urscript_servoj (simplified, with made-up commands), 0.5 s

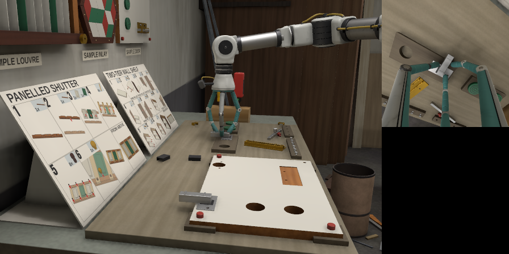R joints 85 87 -92 72 -88 81 -79, 428 -652 50, 0 0 -100, -45 -89 0, 36, tips 0 -25 199, 21 12 200, -21 12 200. Torso joints 378. Base. Camera 890 503 360, -28 -93 -23, -96 29 1
servoj([1.4806, 1.5208, -1.6143, 1.2561, -1.5323, 1.4174, -1.3735])
rq_move(203)
set_thumb([0.000, -0.025, 0.199])
set_index([0.021, 0.012, 0.200])
set_middle([-0.021, 0.012, 0.200])
set_torso([0.378])
set_base([0.000, 0.000, 0.0000])

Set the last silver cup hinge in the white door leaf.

servoj([1.4747, 1.5222, -1.6172, 1.2575, -1.5296, 1.4076, -1.3738])
rq_move(215)
set_thumb([0.000, -0.021, 0.200])
set_index([0.017, 0.010, 0.201])
set_middle([-0.017, 0.010, 0.201])
